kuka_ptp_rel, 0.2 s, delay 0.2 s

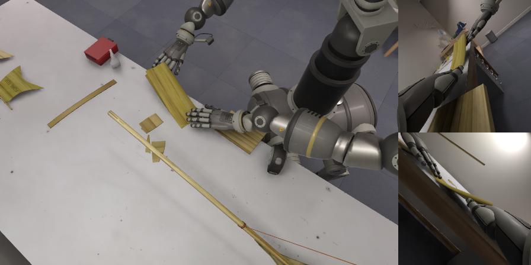R joints 33 34 -54 78 -86 16 121, 567 -88 729, 27 31 -91, 59 70 41, 23, tips 46 87 62, 22 118 85, 3 129 85, -15 122 82, -33 103 71. L joints 11 41 -46 102 -4 -24 41, 464 135 716, 26 -13 -96, -85 44 -29, 25, tips 47 -87 63, 23 -120 82, 3 -129 85, -15 -121 83, -34 -103 72. Torso joints 256. Camera 578 566 1466, -8 -48 -87, -99 14 1

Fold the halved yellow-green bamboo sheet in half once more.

R: PTP_REL {A1 2.84, A2 -0.03, A3 -1.24, A4 1.24, A5 -1.37, A6 2.87, A7 2.96}
R: GRIP(23.3)
L: GRIP(10.5)
